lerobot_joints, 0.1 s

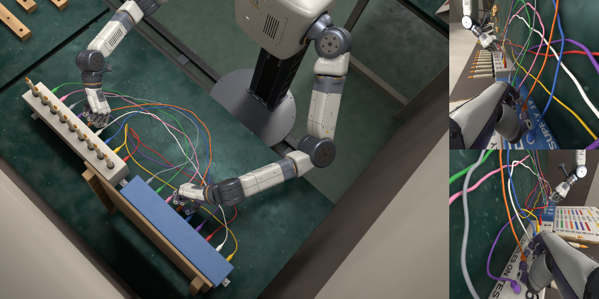R joints 42 36 -35 73 80 -52 -103, 708 -238 46, 72 -1 -70, -4 100 -6, 2, tips 18 34 106, 18 57 109, 7 45 62, -10 43 56, -22 42 51. L joints 44 33 -39 75 76 -50 -97, 708 194 46, 71 1 -71, 5 100 6, 1, tips 18 -35 106, 18 -58 108, 6 -45 63, -10 -43 56, -22 -42 51. Torso joints 635. Base. Camera 933 434 1490, -31 -18 -93, -68 73 9
{"right_j1.pos": 42.4, "right_j2.pos": 35.6, "right_j3.pos": -35.1, "right_j4.pos": 72.8, "right_j5.pos": 80.0, "right_j6.pos": -52.1, "right_j7.pos": -103.4, "right_grip.pos": 2, "right_thumb_x.pos": 17.9, "right_thumb_y.pos": 34.1, "right_thumb_z.pos": 106.4, "right_index_x.pos": 18.4, "right_index_y.pos": 56.6, "right_index_z.pos": 108.5, "right_middle_x.pos": 6.7, "right_middle_y.pos": 44.8, "right_middle_z.pos": 62.5, "right_ring_x.pos": -9.7, "right_ring_y.pos": 43.3, "right_ring_z.pos": 55.6, "right_little_x.pos": -21.9, "right_little_y.pos": 41.7, "right_little_z.pos": 50.9, "left_j1.pos": 43.9, "left_j2.pos": 33.0, "left_j3.pos": -39.0, "left_j4.pos": 74.6, "left_j5.pos": 76.1, "left_j6.pos": -50.2, "left_j7.pos": -97.1, "left_grip.pos": 1, "left_thumb_x.pos": 18.4, "left_thumb_y.pos": -35.4, "left_thumb_z.pos": 106.3, "left_index_x.pos": 18.3, "left_index_y.pos": -57.8, "left_index_z.pos": 107.8, "left_middle_x.pos": 6.4, "left_middle_y.pos": -44.7, "left_middle_z.pos": 62.6, "left_ring_x.pos": -9.9, "left_ring_y.pos": -43.3, "left_ring_z.pos": 55.6, "left_little_x.pos": -21.8, "left_little_y.pos": -41.6, "left_little_z.pos": 50.8, "t1.pos": 634.5, "forward.pos": 0.0, "left.pos": 0.0, "turn_left.pos": 0.0}

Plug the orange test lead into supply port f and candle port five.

{"right_j1.pos": 42.9, "right_j2.pos": 35.1, "right_j3.pos": -35.1, "right_j4.pos": 71.6, "right_j5.pos": 80.3, "right_j6.pos": -52.3, "right_j7.pos": -104.1, "right_grip.pos": 0, "right_thumb_x.pos": 18.9, "right_thumb_y.pos": 42.3, "right_thumb_z.pos": 102.3, "right_index_x.pos": 19.8, "right_index_y.pos": 48.5, "right_index_z.pos": 103.7, "right_middle_x.pos": 6.7, "right_middle_y.pos": 44.8, "right_middle_z.pos": 62.9, "right_ring_x.pos": -9.8, "right_ring_y.pos": 43.5, "right_ring_z.pos": 55.4, "right_little_x.pos": -21.5, "right_little_y.pos": 41.5, "right_little_z.pos": 51.1, "left_j1.pos": 44.3, "left_j2.pos": 32.6, "left_j3.pos": -39.1, "left_j4.pos": 73.7, "left_j5.pos": 76.2, "left_j6.pos": -50.2, "left_j7.pos": -97.5, "left_grip.pos": 0, "left_thumb_x.pos": 19.7, "left_thumb_y.pos": -51.0, "left_thumb_z.pos": 97.3, "left_index_x.pos": 22.3, "left_index_y.pos": -41.1, "left_index_z.pos": 95.9, "left_middle_x.pos": 6.4, "left_middle_y.pos": -44.7, "left_middle_z.pos": 63.0, "left_ring_x.pos": -10.1, "left_ring_y.pos": -42.7, "left_ring_z.pos": 55.8, "left_little_x.pos": -21.1, "left_little_y.pos": -40.8, "left_little_z.pos": 51.4, "t1.pos": 634.5, "forward.pos": 0.0, "left.pos": 0.0, "turn_left.pos": 0.0}
